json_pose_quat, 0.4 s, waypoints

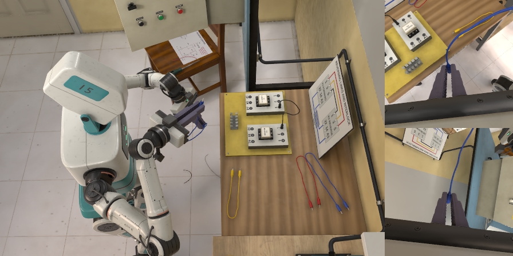R 437 -75 583, 74 62 -27, -64 77 1, 11. L 439 115 181, 38 -32 -87, -64 -77 0, 11. Base. Camera 424 -863 1708, -1 54 -84, 98 -14 -11
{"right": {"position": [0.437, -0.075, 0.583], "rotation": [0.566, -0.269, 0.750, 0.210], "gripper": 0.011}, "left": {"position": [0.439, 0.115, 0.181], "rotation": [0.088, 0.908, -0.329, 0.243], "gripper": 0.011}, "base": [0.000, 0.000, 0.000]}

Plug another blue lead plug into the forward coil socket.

{"right": {"position": [0.452, -0.073, 0.533], "rotation": [0.488, -0.127, 0.824, 0.258], "gripper": 0.000}, "left": {"position": [0.464, 0.162, 0.190], "rotation": [0.026, 0.892, -0.389, 0.229], "gripper": 0.000}}
